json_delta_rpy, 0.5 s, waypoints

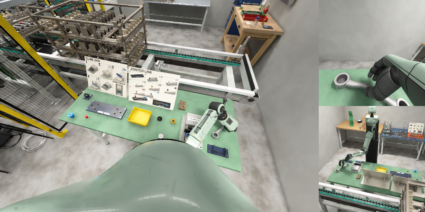R 531 -438 915, 30 -22 -93, -59 -81 0, 31, tips 20 31 149, 31 81 150, 8 81 150, -13 49 80. Base. Camera 101 10 1674, 57 8 -82, 14 -99 0

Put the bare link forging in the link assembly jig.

{"arm": {"position": {"x": 0.0, "y": 0.1, "z": -32.2}, "rotation": {"roll": -0.1, "pitch": -0.1, "yaw": 0.0}, "thumb": {"thumb_x": -0.1, "thumb_y": 0.0, "thumb_z": 0.0}, "index": {"index_x": 0.0, "index_y": -0.2, "index_z": 0.0}, "middle": {"middle_x": 0.0, "middle_y": 0.7, "middle_z": 0.0}, "ring": {"ring_x": 0.0, "ring_y": 0.0, "ring_z": -0.4}}}
